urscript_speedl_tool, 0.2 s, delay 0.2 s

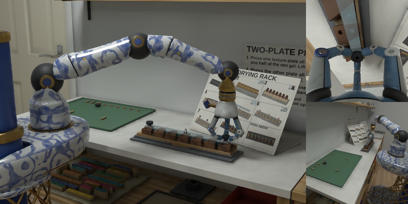R 258 536 1471, 0 100 0, 96 0 27, 27, tips 0 -21 131, 19 9 132, -18 12 132. Base. Camera 597, 0 26 97, 100 1 0

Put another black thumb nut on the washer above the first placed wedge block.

speedl(in_tool([0.003, 0.004, 0.006, 0.00, 0.00, 1.96]), a=5)
rq_move(211)
set_thumb([0.000, 0.000, 0.000])
set_index([0.000, 0.000, 0.000])
set_middle([0.000, 0.000, 0.000])
set_base([0.000, 0.000, 0.00])
